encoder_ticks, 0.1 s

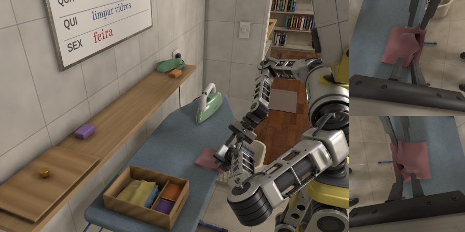R joints 70 48 -109 132 -164 52 15, 360 -62 917, 49 45 -75, 85 -5 53, 20. L joints 62 48 -100 127 25 -44 -2, 372 40 917, 43 -54 -72, -85 4 -53, 20. Torso joints 485. Base. Camera 236 941 1653, 30 -81 -50, -94 -33 -2
2840,2595,802,3552,185,2638,2215,20,2759,2595,915,3494,2327,1547,2029,20,485,0,0,2048

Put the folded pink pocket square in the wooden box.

2848,2617,803,3583,190,2649,2211,20,2769,2617,917,3520,2338,1542,2024,20,485,0,0,2048
